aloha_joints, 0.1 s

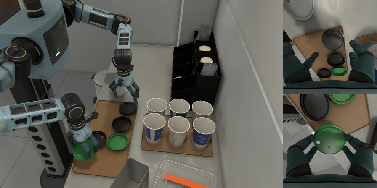R joints 69 100 -86 138 -100 76 -111, 302 -349 106, 0 0 -100, 87 -50 0, 70, tips 18 -44 131, 19 43 131, -19 43 131, -19 -43 131. L joints 71 14 -84 97 -108 93 67, 401 -25 93, 0 0 -100, 97 -26 0, 112, tips 19 56 130, 19 -92 115, -19 -40 131, -19 63 132. Torso joints 806. Base. Camera 590 -845 855, -10 74 -67, 99 13 0
[1.238, 0.238, -1.474, 1.691, -1.891, 1.622, 1.170, 1.00, 0.019, 0.056, 0.130, 0.019, -0.092, 0.115, -0.019, -0.040, 0.131, -0.019, 0.063, 0.132, 1.212, 1.747, -1.502, 2.400, -1.741, 1.330, -1.945, 0.63, 0.018, -0.044, 0.131, 0.019, 0.043, 0.131, -0.019, 0.043, 0.131, -0.019, -0.043, 0.131, 0.806, 0.000, 0.000, 0.000]

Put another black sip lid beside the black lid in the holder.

[1.228, 0.238, -1.483, 1.684, -1.901, 1.610, 1.166, 1.00, 0.019, 0.056, 0.131, 0.019, -0.093, 0.115, -0.019, -0.039, 0.131, -0.019, 0.063, 0.132, 1.212, 1.748, -1.502, 2.400, -1.741, 1.329, -1.946, 0.50, 0.018, -0.038, 0.131, 0.020, 0.034, 0.131, -0.018, 0.035, 0.131, -0.018, -0.035, 0.131, 0.806, 0.000, 0.000, 0.000]
